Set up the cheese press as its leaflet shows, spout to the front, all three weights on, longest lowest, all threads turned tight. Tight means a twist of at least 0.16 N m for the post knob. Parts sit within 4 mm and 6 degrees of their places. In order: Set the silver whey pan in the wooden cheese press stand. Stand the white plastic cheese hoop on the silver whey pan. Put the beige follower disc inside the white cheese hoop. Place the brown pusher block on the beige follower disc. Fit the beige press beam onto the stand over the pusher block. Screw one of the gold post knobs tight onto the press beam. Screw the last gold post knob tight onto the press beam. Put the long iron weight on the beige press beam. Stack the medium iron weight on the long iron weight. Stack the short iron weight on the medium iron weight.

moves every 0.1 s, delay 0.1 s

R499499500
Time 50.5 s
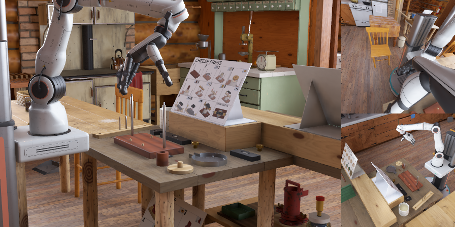C511 R481555689513592463402517506136t521485675i530648677m506649678r482650673l460647646e406480739

hold
Ri501500500m501500500r500485502l500497502
Ri503500500m502500500r501441491l502469509
Ri503500500m503500500r502417458l509424494
Rr503431425l510414454
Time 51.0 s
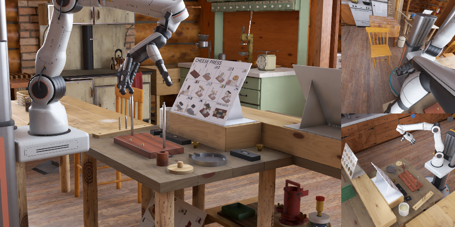C511 R481555689513592463402517506136t521485675i533648677m508649678r483587660l464607655e406480739

Rr502469435l506447436
Rl501487452
Rr501500492l499502479
Rr501500497l501501493
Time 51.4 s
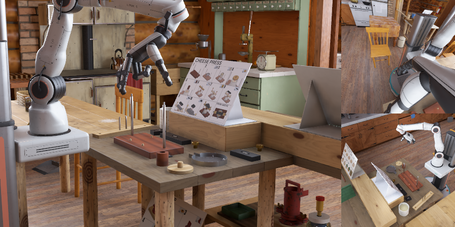C511 R481555689513592463402517506136t521484675i533648677m509649678r485557595l469555589e406480739

R500502501l501500497
R500507501l501500498e500508500
R499515501i501500500e500516500
R499521500e499521500
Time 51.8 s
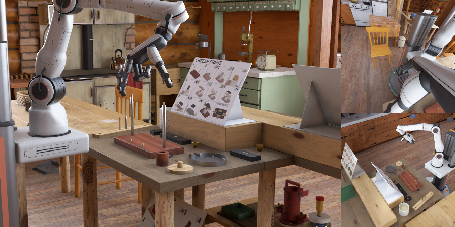C511 R481560689513592463402517506136t521484675i534648677m509649678r486557594l470555585e406483739

R499525500e500521500
R499525500e500521500
R499521500e500520500
R499519501e500520500
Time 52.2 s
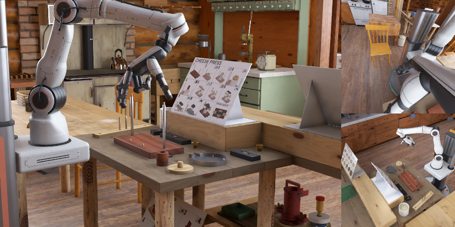C511 R481569689513592463402517506136t521484675i534648677m509649678r486557594l470555585e406492739

R499518501e500520500
R500520500e500521500
R500520500e500521500
R499520500e500521500
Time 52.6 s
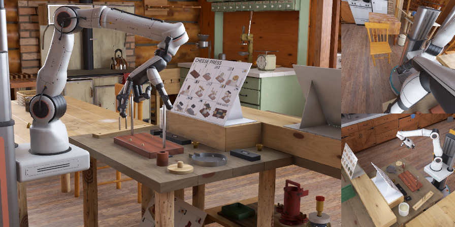C511 R481578689513592463402517506136t521484675i534648677m509649678r486557594l470555585e406501739

R499519500e499521500
R499516500e499521500
R499510501e499517500
hold
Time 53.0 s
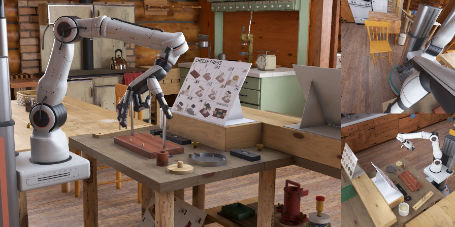C511 R481585689513592463402517506136t521484675i534648677m509649678r486557594l470555585e406510739

hold
R500500500
hold
hold
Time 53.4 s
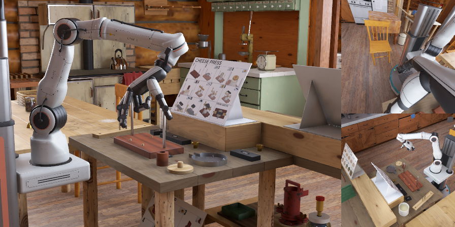C511 R481585689513592463402517506136t521484675i534648677m509649678r486557594l470555585e406510739

R506502501501495500500t500504501i500493501m500496500
R513505502503489501500t500510501i500487501m500490500
R523508503505482501500t500511501i500486500m500488500
R530511504506477501500t500513500i500489500m500488500
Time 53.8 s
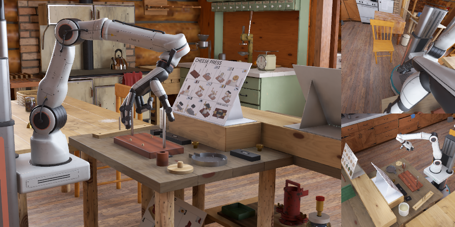C511 R489587691518594472402515488119t522495677i534633678m509638678r486557594l470555585e408511739

R533512507506474502500t500512500i500488500m500488500
R534512509506473502500t500512500i500487500m500488500
R532511511505474502500t500513500i500488500m500488500
R532512511505473502500t500512500i500488500m500488500
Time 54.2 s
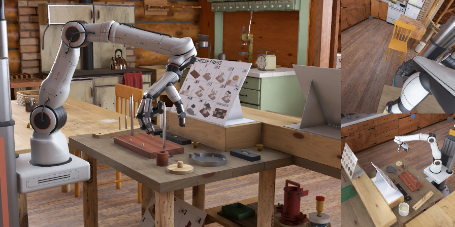C511 R504593696521597488413513452088t522511677i534618678m509623678r486557594l470555585e414513740

R533511513505473502500t500511500i500488500m500488500
R532511514505474502500t500510500i500488500m500488500
R531511516504473501500t500510500i500488500m500488500
R530512517504473501500t500509500i500488500m500488500
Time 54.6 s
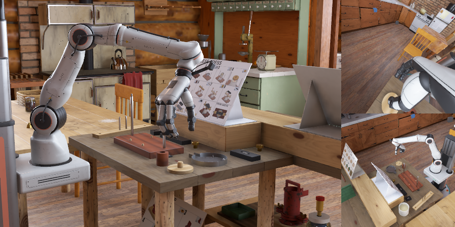C511 R518599703518598503438514423059t522524677i534602678m509607678r486557594l470555585e420515741

R530511517503473502500t500509500i500488500m500488500
R529512518502474502500t500510500i500489500m500488500
R528512520502474502500t500510500i500494500m500488500
R528512521502473502500t500510500i500497500m500495500
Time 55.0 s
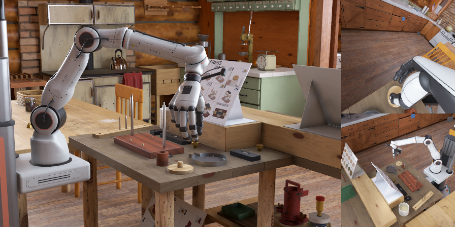C511 R528604711511599512468515407036t522535677i534590678m509593678r486557594l470555585e425518742

R528512521501473501500t500499500i500498500
R527513522501473501500t500506498i499495498m500496498r500501498l501501498
R526513524500473501500t500502500i500499500m500498500r500501500l501500500
R525514523499474501500t500504500i500501500
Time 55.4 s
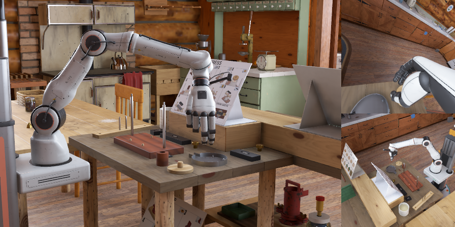C511 R541611722499599515511515402026t522541676i534588678m509589677r486557593l470555585e430521744

R521515521499477501500t500502501
R517516517500482500500t500504499i500499499m500498499l500500499
R510516511500489499500t501511498i499495499m500494498r499500496l500500497
R503514505500495499500t500502500i500500501m500499500r499500500l500500499
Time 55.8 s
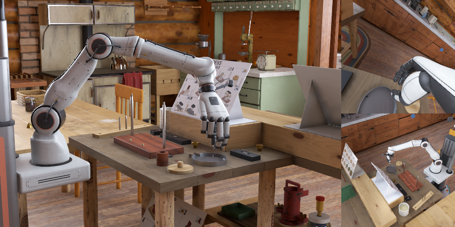C511 R547618728494599513533514407016t522548675i533586677m509586677r486557591l470555583e434524746

R500508502t500504499i500499500m500499500r500500499l500500499
Rt499495501i501503500m500504501r500500503l500500502
Ri500502500
hold
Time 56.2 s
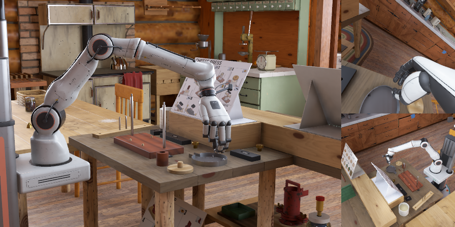C511 R548619728495599513534514407022t522545676i534588677m509589678r486557594l470555585e435524746

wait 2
R498498500
hold
R498498500
hold
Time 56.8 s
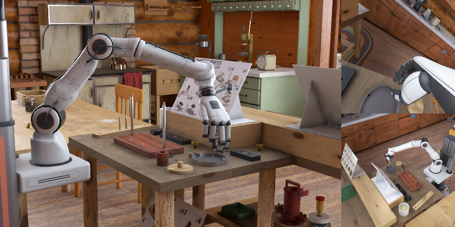C511 R547619728495599513534514407024t521544676i533589678m509589678r486557594l469555585e434524746

hold
R499506499
R499513499
R498520498
R499521498500500499500
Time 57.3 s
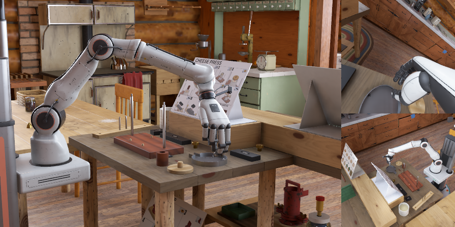C511 R547626727495599513534514407024t521544676i533589678m509589678r486557594l469555585e435525746

R499520499
R499516500
R499511500
R498508500
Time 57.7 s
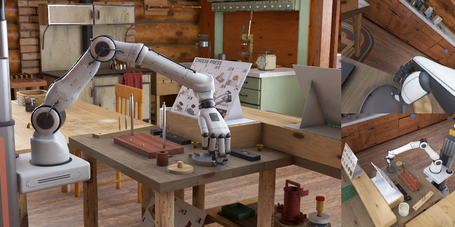C511 R547633727495599513534514407024t521544676i533589678m509589678r486557594l469555585e437526746

R498505500
R499502500
hold
Rt500502500i500498500m500498500
Rt500504500i500496500m500495500
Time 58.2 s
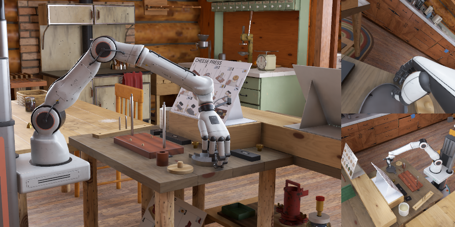C511 R547634727495599513534514407022t522545676i533587678m509588678r486557594l469555585e438527746

hold
Rt500504500i500496500m500495500
Rt500503500i500496500m500495500
Rt500503500i500496500m500495500
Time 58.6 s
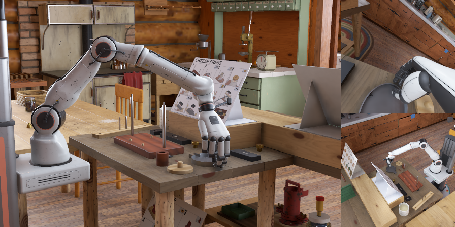C511 R547634727495599513534514407011t522550676i533582678m509582678r486557594l469555585e438527746

Rt500503500i500496500m500495500
Rt500503500i500496500m500495500
Rt499503500i500496500m500495500
Rt499503500i500496500m500495500
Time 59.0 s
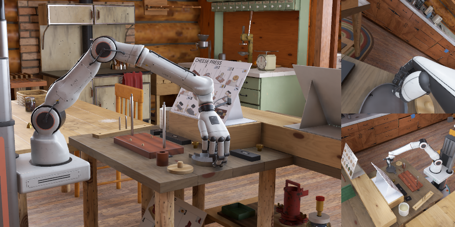C511 R547634727495599513534514407002t521553676i533577678m509576678r486557594l469555585e438527746

Rt500504500i500496500m500497500
Rt500504500m500500499
Rt501508497i499497498m500495497r500500498l501500498
Rt502518493i498493496m499490495r500500496l501501496
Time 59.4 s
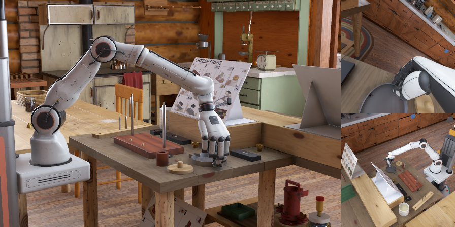C511 R547634727495599513534514407000t521555676i533575677m509574678r486557593l470555584e438527746

Rt502521492i498491496m499488495r500500496
Rr500500496l501501496
Rt503523491i498491496m499488494r500500496l501501496
Rt503526490i497490496m499487493r500501496
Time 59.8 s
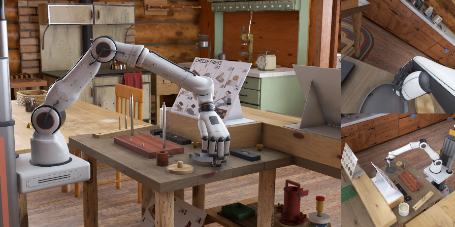C511 R547634727495599513534514407000t521556676i533573677m509573678r486557588l470557579e438527746

Rt503526489r500501496l500501497
R499498500t502520493i498493497m499490495r500501496l500501497
R499496500502500501500t502519493r500501496l500501497
R499492499505500502500i499492497r500501496l500501497
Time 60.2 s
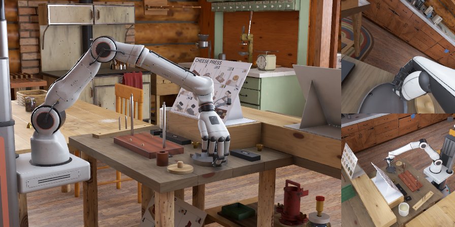C511 R547634727495599514534515407000t521556676i533574677m509573678r486558583l470558575e438527746

R500486498506500502500t502521492l500501497
R499482500505499502500t502520493r499502498
R497478511504495501500t502523491i498490496m499489494
R495477524503490501500t503526489i497489495m499488493r499502499
